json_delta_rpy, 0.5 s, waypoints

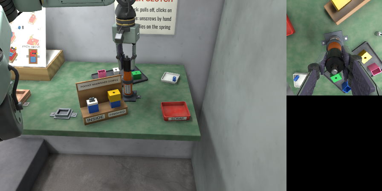R 723 50 913, 0 0 -100, -32 95 0, 29. Base. Camera 131 -399 1290, 69 44 -58, 54 -84 1

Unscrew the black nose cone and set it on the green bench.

{"arm": {"position": {"x": -0.5, "y": -0.4, "z": 2.1}, "rotation": {"roll": 0.0, "pitch": 0.0, "yaw": 63.8}, "grip": 0.15}, "base": {"forward": 0.1, "left": 0.0, "turn_left": 0.0}}
